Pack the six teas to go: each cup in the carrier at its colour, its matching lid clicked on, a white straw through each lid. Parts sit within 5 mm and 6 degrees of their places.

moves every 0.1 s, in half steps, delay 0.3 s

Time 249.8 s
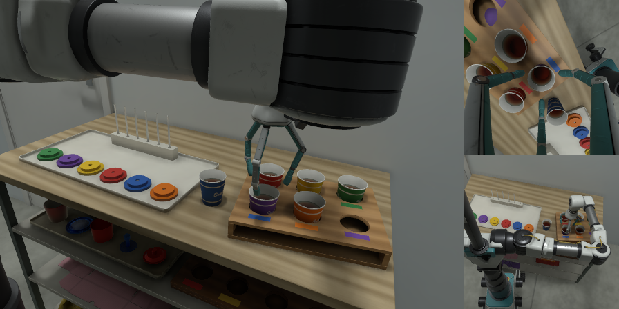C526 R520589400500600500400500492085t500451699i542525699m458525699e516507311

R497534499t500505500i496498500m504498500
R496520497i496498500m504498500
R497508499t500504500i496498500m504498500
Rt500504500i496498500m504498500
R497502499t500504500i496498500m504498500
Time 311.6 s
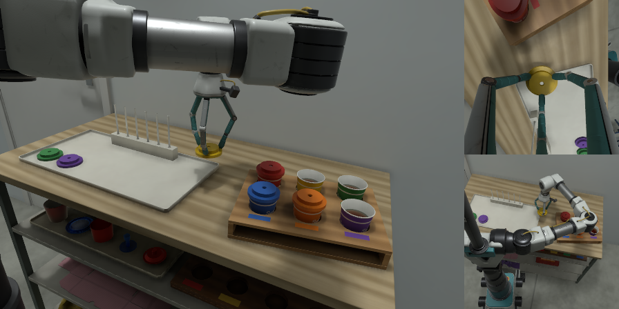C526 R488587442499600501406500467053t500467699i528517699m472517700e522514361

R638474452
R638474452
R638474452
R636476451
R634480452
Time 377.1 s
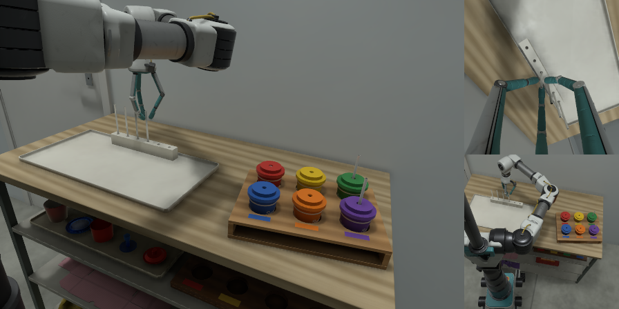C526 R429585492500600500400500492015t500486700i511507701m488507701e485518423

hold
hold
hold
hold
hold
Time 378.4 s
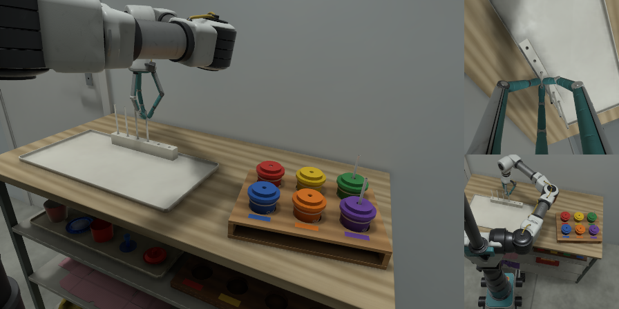C526 R430584492500600500400500492005t500491700i508504700m492505700e485518423

R546392456
R572418432e567462439
R591446417
R601470406
R605482404
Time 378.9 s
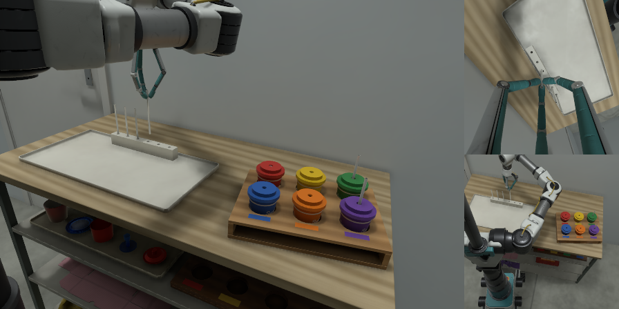C526 R434564488500600500400500492005t500491700i508504700m492505700e488510421

R606488403
R605490402
R605490402
R605488402
R605488402
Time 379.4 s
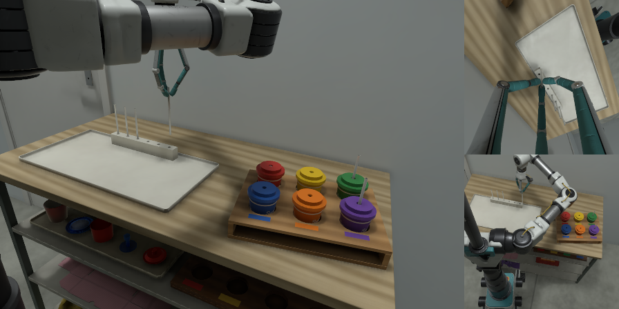C526 R455559471500600501400500492005t500491700i508504700m492505700e505507403

R605490402
R605490404
R605488404
R605488404
R605488402
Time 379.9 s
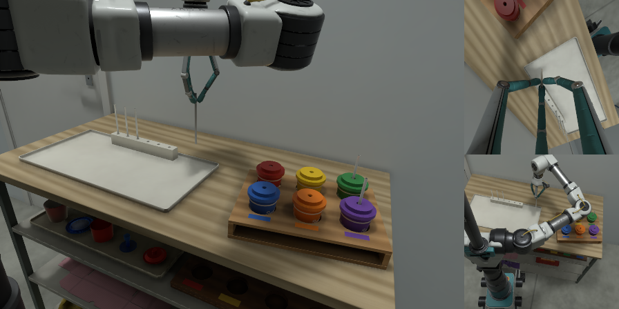C526 R475558454500600500400500492005t500491700i508504700m492505700e517508379

R605490402
R605490402
R605490402
R606488403
R606488403
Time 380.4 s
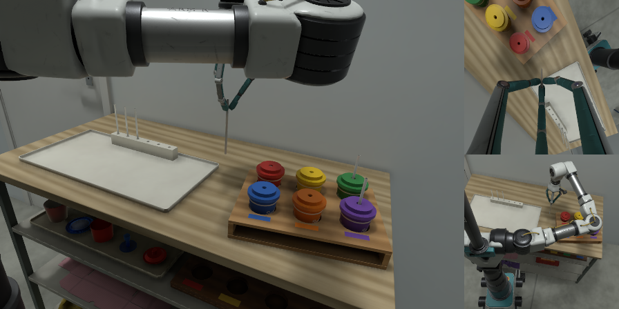C526 R499556433500600500400500492005t500491700i508504700m492505700e523507353

R605488402
R605488402
R605488402
R605490404e479498422
R602494408e479500434
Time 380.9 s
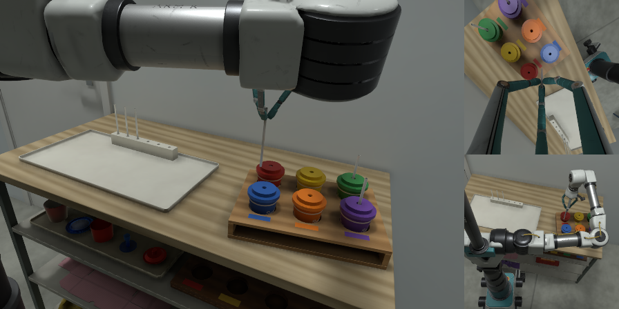C526 R521554414500600500400500492005t500491700i508504700m492505700e521506330

R587504421e481500446
R566514438e483502454
R539518460
R518514479
R505508493
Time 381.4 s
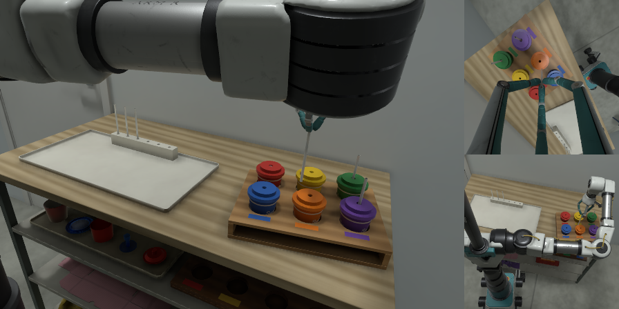C526 R542554397499600500400499492005t500491700i508504700m492505700e517505315

hold
R497500499
hold
hold
hold
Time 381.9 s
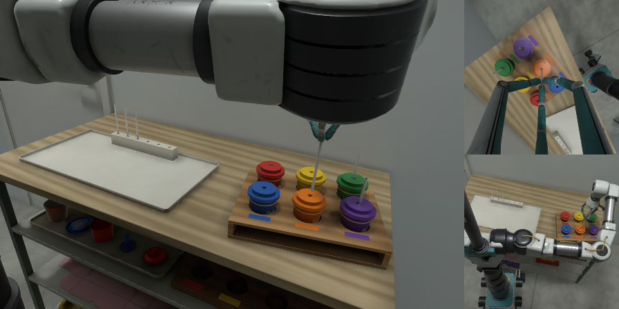C526 R546556393500600500400500492005t500491700i508504700m492505700e516505312

hold
R496500500
R496504500502500499500
R496506500503500501500
R495508498
R496508497
R497512499
R497518499
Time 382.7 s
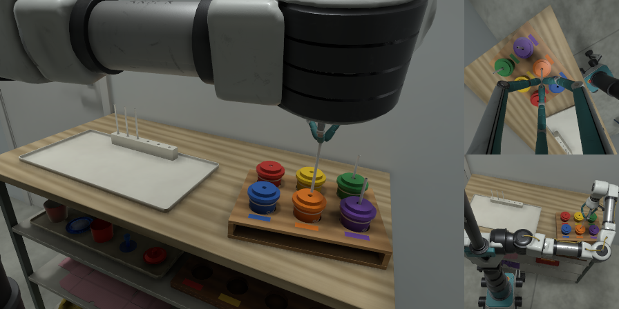C526 R546557393500600500400500492005t500491700i508504700m492505700e516505311

R496528497
R496548497
R496568497
R497582499
R497584499
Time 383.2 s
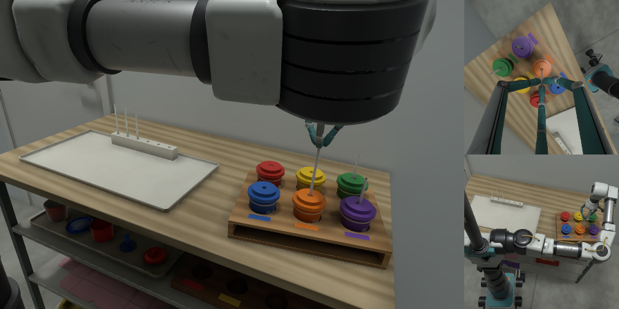C526 R546561393500600501400500492005t500491700i508504700m492505700e516505310

R497570499
R496552497e499506498
R496532497e500506500
R496518497e500506500
R497508499
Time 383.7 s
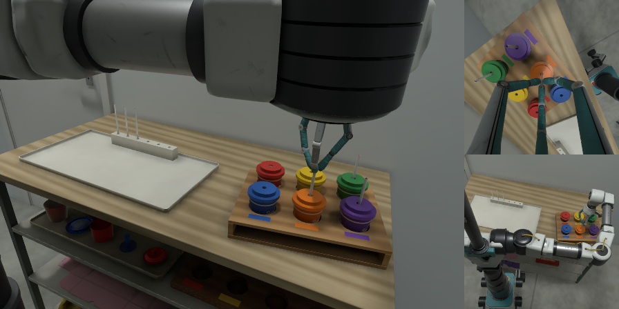C526 R546576393500600501400500492005t500491700i508504700m492505700e515505309

hold
hold
hold
hold
R497494499t500495500i504503500m496502500
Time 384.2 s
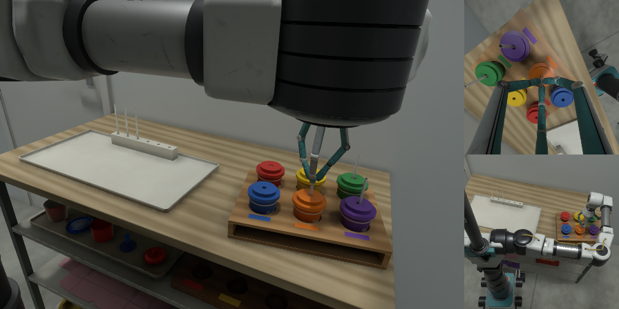C526 R546581393500600501400500492005t500491700i508504700m492505700e515506308

Rt500493500i506504500m494503500
Ri505503500
hold
hold
hold
hold
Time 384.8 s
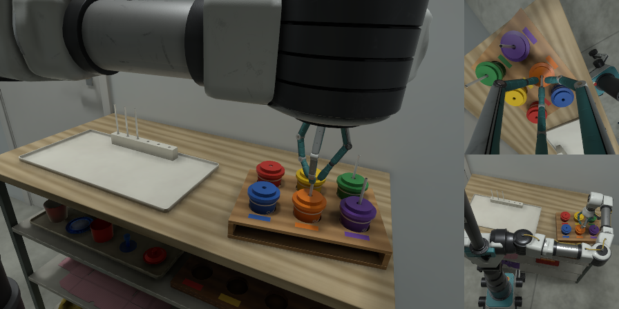C526 R546581393500600501400500492017t500485700i513508700m487507700e515506308

R496494497
R496476497
R494454501
R475432516
R452424536
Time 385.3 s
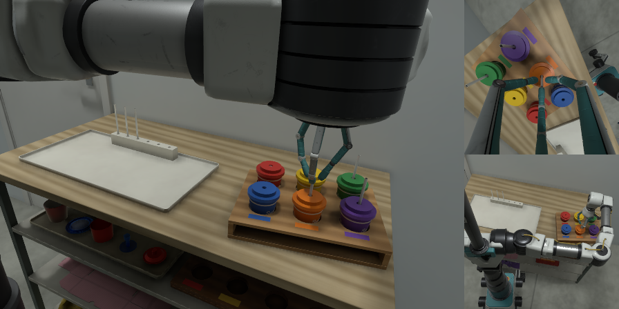C526 R546580393500600501400500492019t500484700i513508700m486508700e515506308

R424438561
R404462579
R390484590
R383496594
R381502595
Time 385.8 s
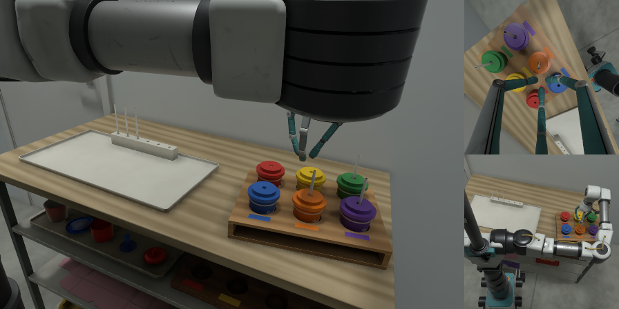C526 R538569400500600501400500492019t500484700i513508700m486508700e516505311

R381504595
R381504595
R381504595e517510608
R382504596e513506612
R382504596e505504619
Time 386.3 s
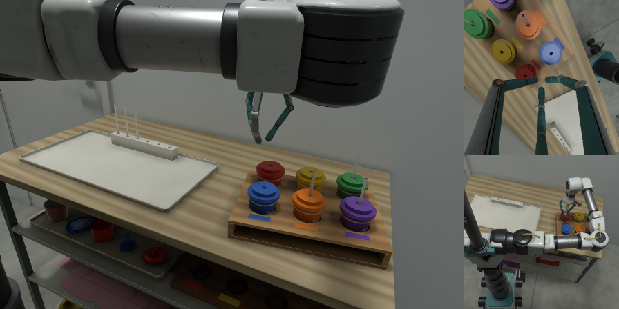C526 R515569418500600501400500492019t500484700i513508700m486508700e521507328

R382504596e499502625
R381504595e490506629
R381504595500500500500e485508628
R381504595e474508634
R381506595
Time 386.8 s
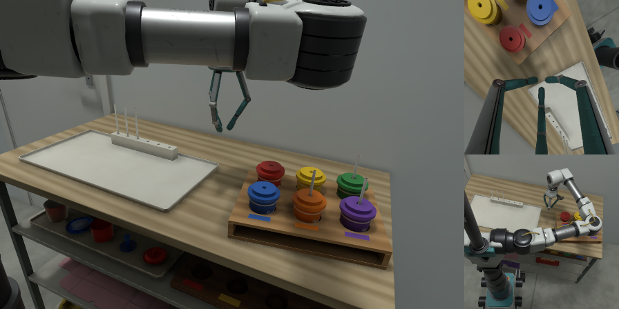C526 R494570436500600501400500492019t500484700i513508700m486508700e523508352

R381504595
R381504595
R381504595
R381504595
R383506594
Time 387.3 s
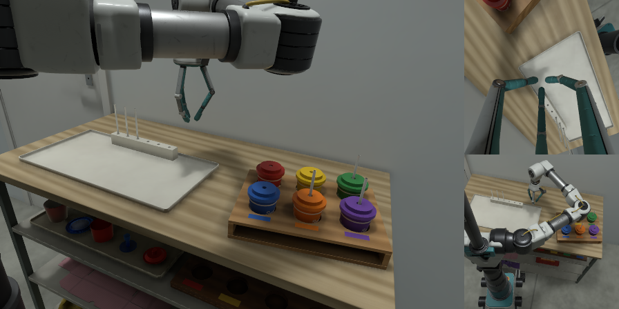C526 R469572457500600500400500492019t500484700i513508700m486508700e517510380

R383504594e421500613
R382504596e411498612
R382504596502500499500e406496606
R381508595
R385516593
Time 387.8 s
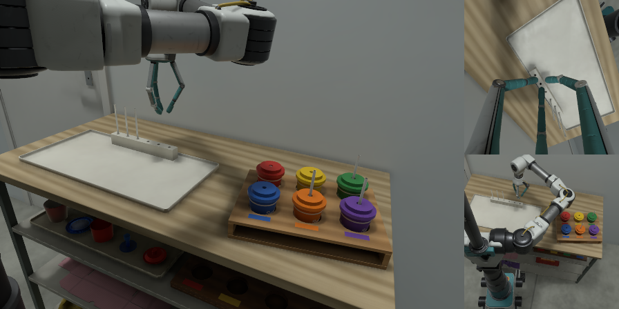C526 R446573476500600500400500492019t500484700i513508700m486508700e503511405

R392524586
R420542561
R452556534
R480552514
R495536503
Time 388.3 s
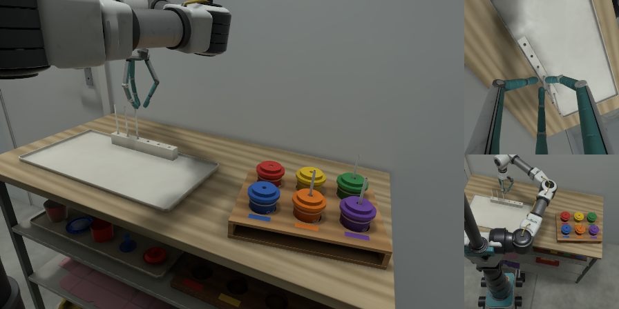C526 R423576494500600500400500492019t500484700i513508700m486508700e482511426

R497518499
R498508497500500500500
hold
hold
hold
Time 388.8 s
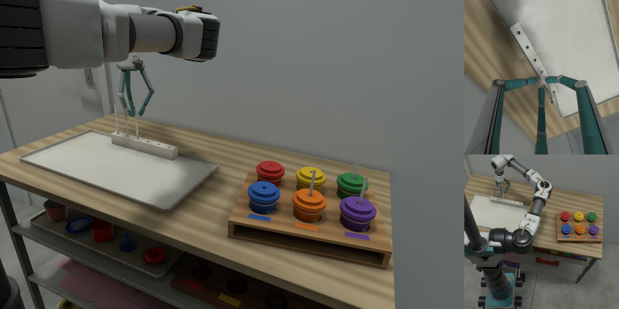C526 R419585497500600500400500492019t500484700i513508700m486508700e477515429

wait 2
Rt500502500i498499500m503499500
hold
Ri497499500m503498500
Rt500502500i497498500m503498500
Rt500503500i497498500m503498500
Ri497498500
Rt500503500
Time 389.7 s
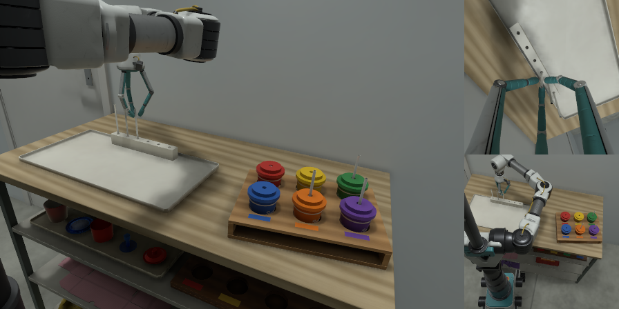C526 R419585497500600500400500492014t500486700i512507700m489507700e477515429

Rt500503500
Rt500502500
hold
hold
R497478499
R497454499
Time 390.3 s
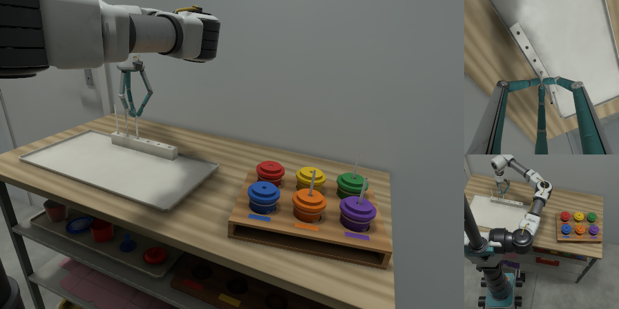C526 R419585497500600500400500492006t500491700i508505700m492505700e476515429

R499418498
R505394493
R528384480
R556392464
R584420446
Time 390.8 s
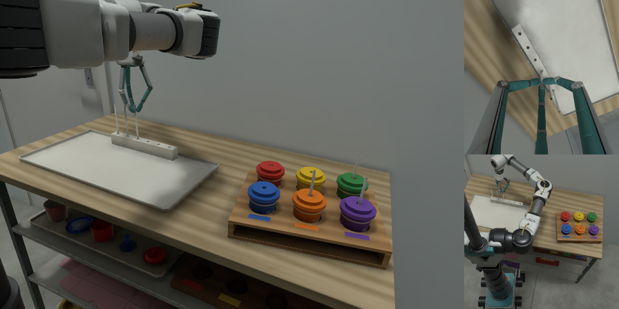C526 R419581497500600500400500492006t500491700i508505700m492505700e476513429

R606448436
R616470428
R621482425
R623488424
R623490424
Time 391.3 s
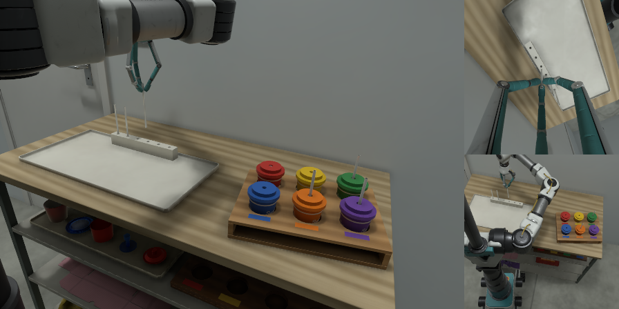C526 R431561491500600501400500492006t500491700i508505700m492505700e486504422

R623488424
R622488422
R622488422
R622490422
R621490425
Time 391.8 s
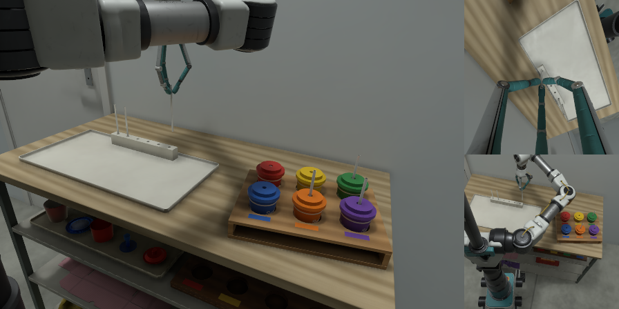C526 R454559478500600501400500492006t500491700i508505700m492505700e504505404

R621490425e543496393
R623488424
R623488424
R622488422
R623490424
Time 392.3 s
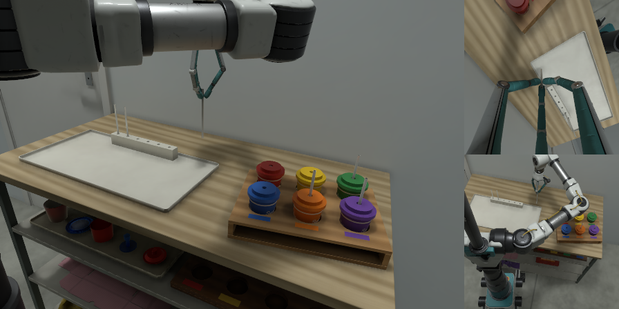C526 R481557462500600501400500492006t500491700i508505700m492505700e516505382

R623490424
R623490424
R623488424
R622488422
R622488422
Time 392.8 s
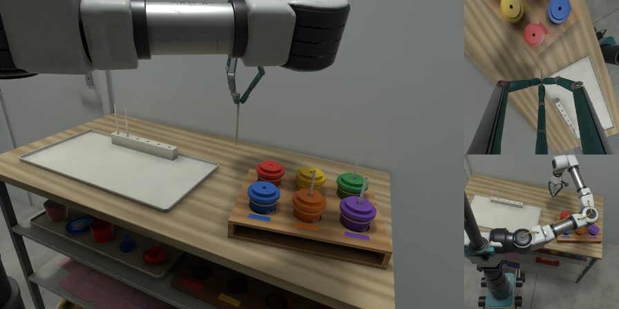C526 R507555447500600500400500492006t500491700i508505700m492505700e522505362

R622490422
R621492425
R616494428
R600504437
R577512450
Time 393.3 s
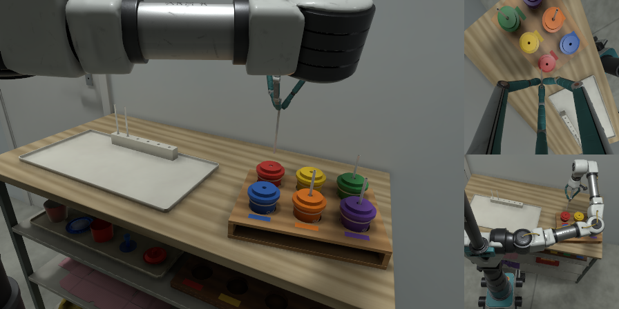C526 R532553433500600500400500492006t500491700i508505700m492505700e523505347

R547516469
R523514485
hold
hold
hold
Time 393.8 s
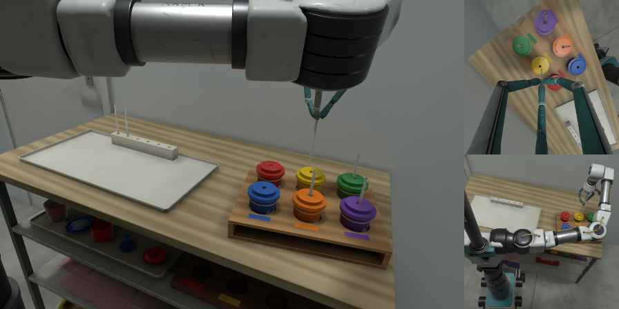C526 R551555422499600500400499492006t500491700i508505700m492505700e523505340

hold
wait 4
R497502499
R497506499
R497510499501500502500
R497510499
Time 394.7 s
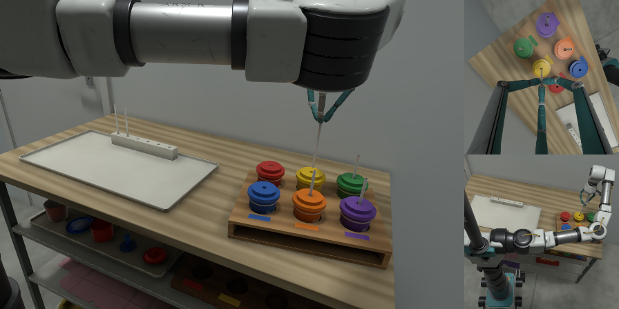C526 R553556421500600500400500492006t500491700i508505700m492505700e522506339

R497510499
R497510499
R497518499
R497528499
R496548497
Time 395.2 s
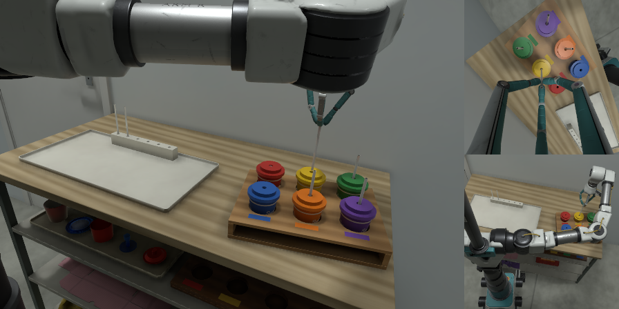C526 R553558421499600500400499492006t500491700i508505700m492505700e522506339

R496568497
R496582497
R497584499
R497570499
R496552497
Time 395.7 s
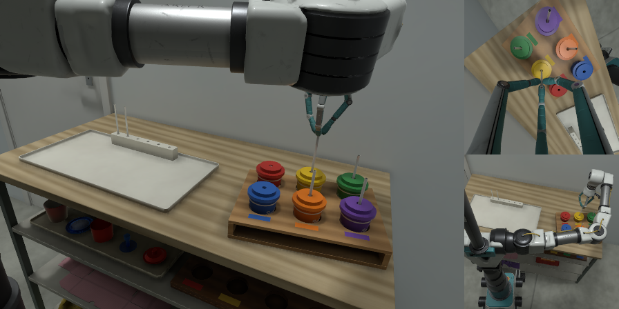C526 R553566421499600500400499492006t500491700i508505700m492505700e522507338

R496532497
R496518497
hold
R497502499
hold
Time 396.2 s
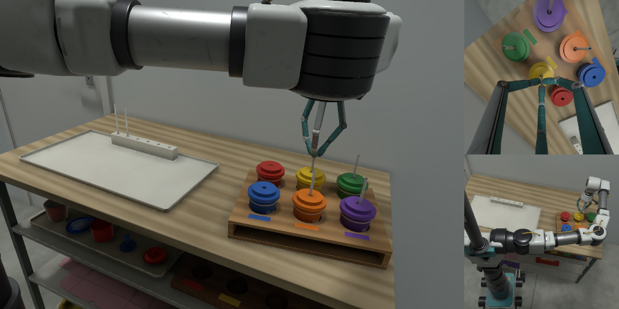C526 R553580421499600500400499492006t500491700i508505700m492505700e522508336

hold
hold
R497496499t500495500i504502500m496502500
R497494499t500493500i506503500m494503500
hold
hold
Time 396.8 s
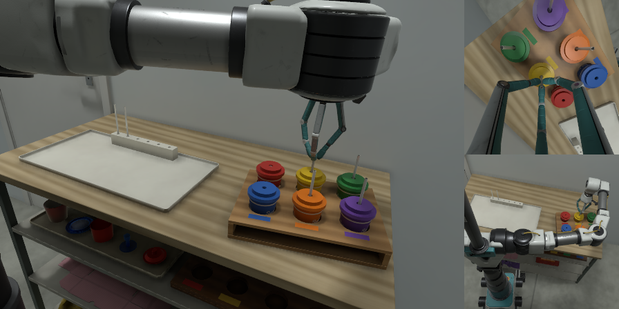C526 R553581421499600500400499492006t500491700i508505700m492505700e522508336

hold
hold
R496476497
R493454499
R472430511
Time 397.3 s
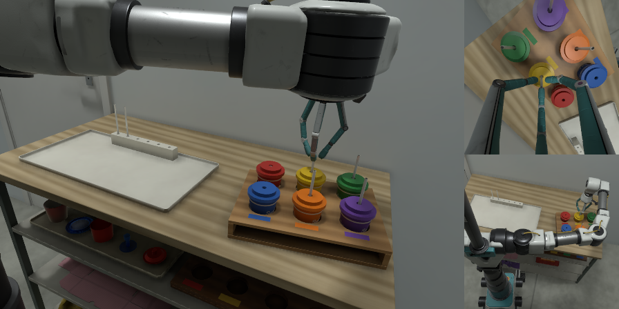C526 R553581421499600500400499492019t500484700i514508700m486508700e522508336

R447420528
R414436546
R390460562
R374484569
R368496572e505500557
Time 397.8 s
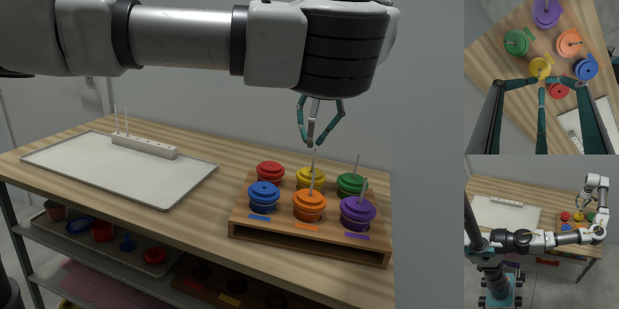C526 R549571424499600501400499492019t500484700i514508700m486508700e522508337

R365502574e503496563
R365502574
R365504574
R365504574
R365504574
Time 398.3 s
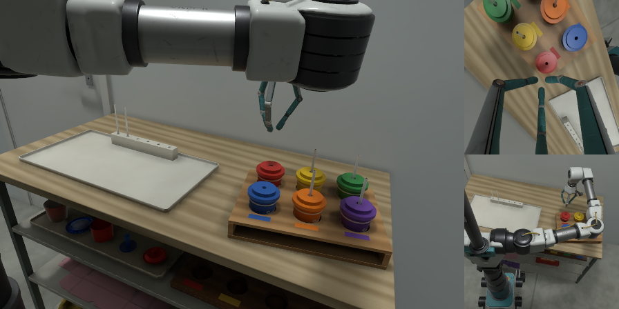C526 R524569437500600500400500492019t500484700i514508700m486508700e523508347

R365504574
R365504574
R365504574
R365504574e467502608
R365504574e461500609
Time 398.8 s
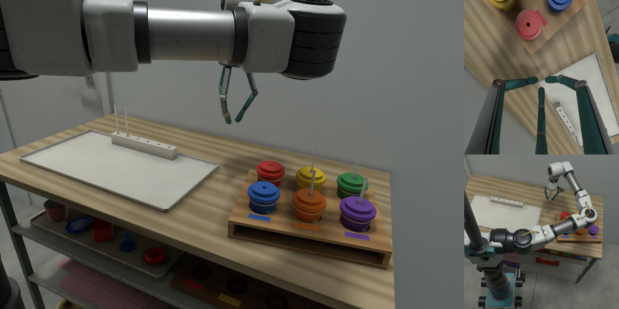C526 R497570452500600500400500492019t500484700i514508700m486508700e521508365

R365504574
R367504573
R367506573
R367506573
R365506574
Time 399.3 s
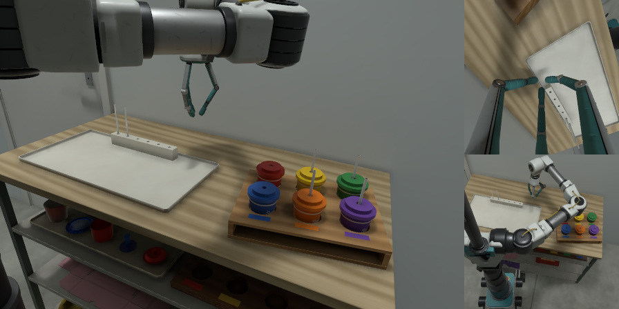C526 R471571467500600500400500492019t500484700i514508700m486508700e514509387

R365504574502500499500
R365504574
R365504574
R367504573
R367506573500500500500
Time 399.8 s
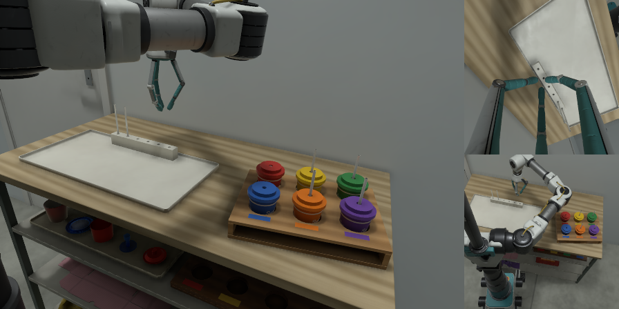C526 R444573482500600500400500492019t500484700i514508700m486508700e500510410

R368514572
R375524568
R407544548
R447558528
R478552510
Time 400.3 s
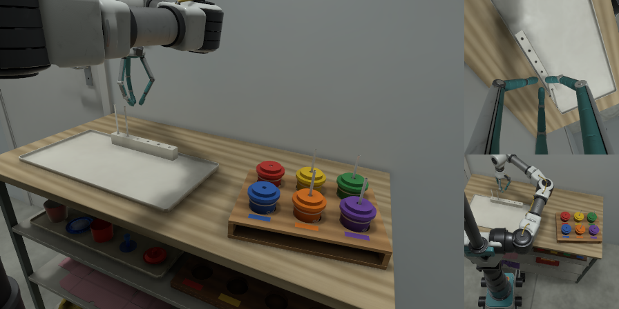C526 R418575497500600499400500492019t500484700i514508700m486508700e478510428

R494536501
R497518499
R496506497502500499500
hold
hold
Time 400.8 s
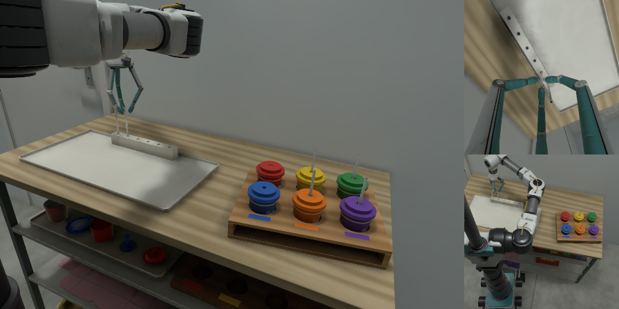C526 R409584502500600500400500492019t500484700i514508700m486508700e467514434

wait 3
Rt500502500i497499500m503499500
hold
hold
Rt500502500i497498500m503498500
Rt500503500i497498500m503498500
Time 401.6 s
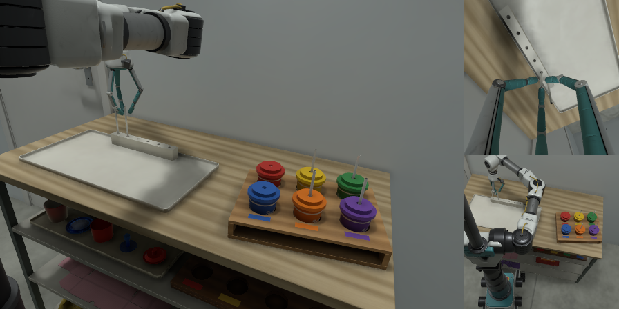C526 R409585502500600500400500492018t500485700i513508700m486508700e467515434

Ri497498500m503498500
Rt500503500
Rt500503500
Rt500502500
hold
hold
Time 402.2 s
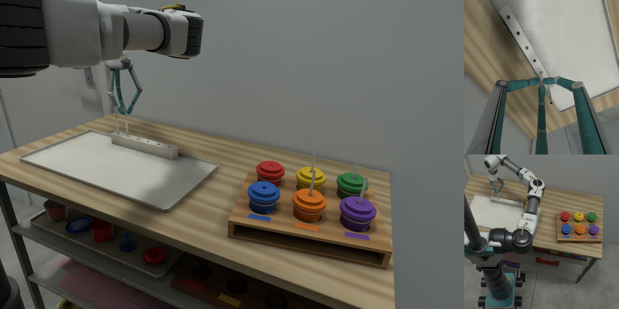C526 R409585502500600500400500492007t500489700i508505700m492505700e467515434

R497480499
R499456498
R499420498
R504396491
R520386475
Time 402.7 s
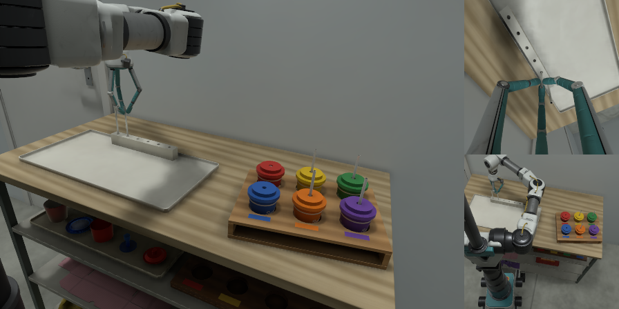C526 R409584502500600500400500492006t500491700i508505700m492505700e467514434

R542392453
R567418432e579460453
R585446415
R597470404
R600484400
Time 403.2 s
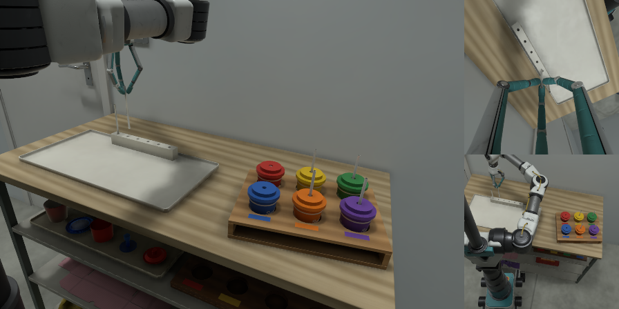C526 R413564498500600501400500492006t500491700i508505700m492505700e470506433

R602488399
R602490399
R602490399
R601490397
R599490398
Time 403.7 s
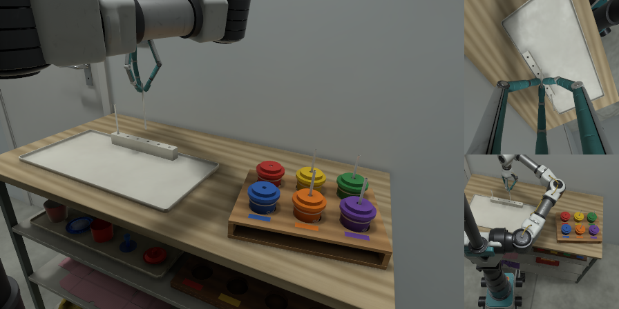C526 R433559480500600501400500492006t500491700i508505700m492505700e491503418

R599490398
R600490400
R602490399
R602490399
R602488399
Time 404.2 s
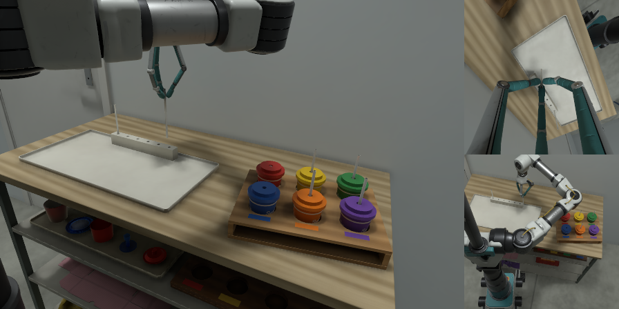C526 R454557460500600501400500492006t500491700i508505700m492505700e509504396

R600488400
R600490400
R600490400
R602490399
R602490399
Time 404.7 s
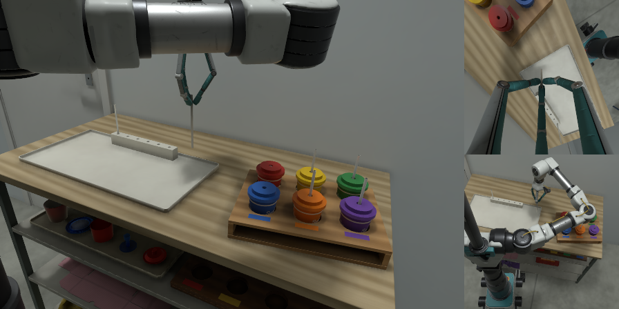C526 R476556441500600501400500492006t500491700i508505700m492505700e520505370

R600488400
R600488400
R600488400
R600492400e478504379
R595496403e473508391
